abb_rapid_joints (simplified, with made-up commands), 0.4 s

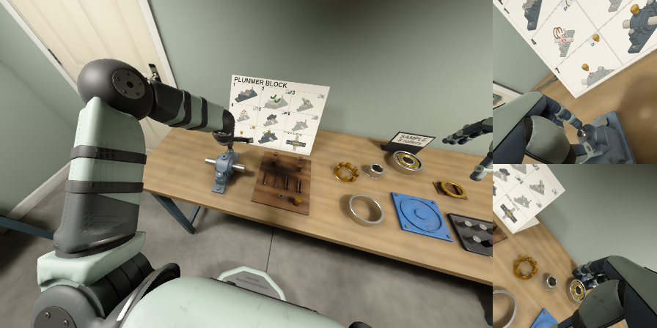R joints 169 58 47 103 80 -19 -52, 449 -357 343, 0 0 -100, 100 0 0, 81, tips 13 -10 103, 18 89 104, 3 90 105, -11 90 102. L joints 129 14 28 99 42 5 11, 582 207 85, -1 -1 -100, -92 -40 1, 12, tips 13 -22 103, 13 -57 105, 6 -37 56, -8 -34 50. Torso joints 721. Base. Head 14 52. Camera 127 17 598, 60 15 -79, 25 -97 0
T_ROB_R: MoveAbsJ [169.3,58.1,46.6,102.6,79.7,-19.0,-51.9], v10, fine, tool0;
T_ROB_R: g_MoveTo 80.6;
T_ROB_R: Set_thumb [12.5,-10.4,103.3];
T_ROB_R: Set_index [17.8,89.0,104.3];
T_ROB_R: Set_middle [3.3,89.6,105.3];
T_ROB_R: Set_ring [-10.6,89.9,102.2];
T_ROB_L: MoveAbsJ [129.1,13.6,27.6,98.5,41.7,4.9,10.7], v10, fine, tool0;
T_ROB_L: g_MoveTo 11.8;
T_ROB_L: Set_thumb [13.5,-22.4,103.5];
T_ROB_L: Set_index [12.9,-56.6,105.0];
T_ROB_L: Set_middle [5.6,-37.1,55.7];
T_ROB_L: Set_ring [-8.2,-34.2,49.9];
Set_torso [721.1];
Set_base [0.0,0.0,0.0];
Set_head [14.2,51.7];

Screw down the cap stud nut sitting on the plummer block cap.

T_ROB_R: MoveAbsJ [169.5,58.1,46.8,102.9,79.9,-19.1,-51.6], v10, fine, tool0;
T_ROB_L: MoveAbsJ [121.1,1.8,32.6,81.4,65.3,-11.7,39.3], v200, fine, tool0;
T_ROB_L: g_MoveTo 5.9;
T_ROB_L: Set_thumb [12.8,-26.1,103.8];
T_ROB_L: Set_index [12.9,-52.6,105.0];
T_ROB_L: Set_middle [5.6,-36.2,62.6];
T_ROB_L: Set_ring [-8.2,-34.2,55.8];
